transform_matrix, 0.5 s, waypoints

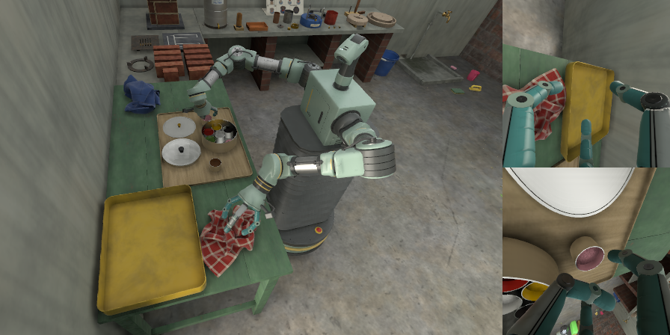R 537 -356 73, -22 -38 -90, -45 -78 44, 63, tips 0 29 102, 39 23 147, -39 23 147. L 584 420 256, 64 34 -69, 48 53 70, 80, tips 0 48 147, 42 -24 147, -42 -24 147. Base. Camera 717 820 1038, -25 -60 -76, -95 28 9
right matrix: 0.864 -0.450 -0.224 0.537 -0.503 -0.775 -0.383 -0.356 -0.001 0.444 -0.896 0.073; gripper: 0.063; thumb: 0.000 0.029 0.102; index: 0.039 0.023 0.147; middle: -0.039 0.023 0.147
left matrix: -0.604 0.476 0.639 0.584 0.777 0.531 0.339 0.420 -0.178 0.701 -0.690 0.256; gripper: 0.080; thumb: 0.000 0.048 0.147; index: 0.042 -0.024 0.147; middle: -0.042 -0.024 0.147
base: 0.000 0.000 0.000

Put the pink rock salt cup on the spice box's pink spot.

right matrix: 0.867 -0.449 -0.216 0.541 -0.498 -0.780 -0.379 -0.358 0.002 0.437 -0.900 0.038; thumb: 0.000 0.028 0.102; index: 0.038 0.022 0.146; middle: -0.039 0.023 0.146
left gripper: 0.081; thumb: 0.000 0.049 0.147
